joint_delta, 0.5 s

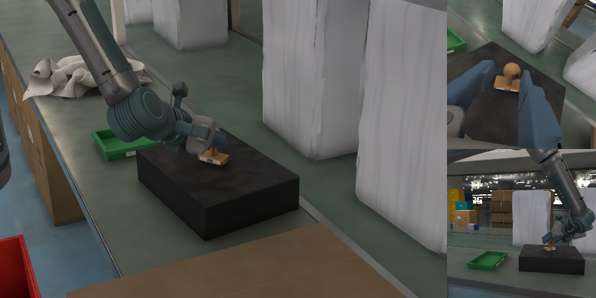R joints 12 61 84 75 63 38, 699 74 137, 24 83 -50, 96 -27 2, 49. Torso joints 245. Camera 1144 -1003 656, -34 84 -42, 93 36 -3

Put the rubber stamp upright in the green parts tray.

R479430511364409651500
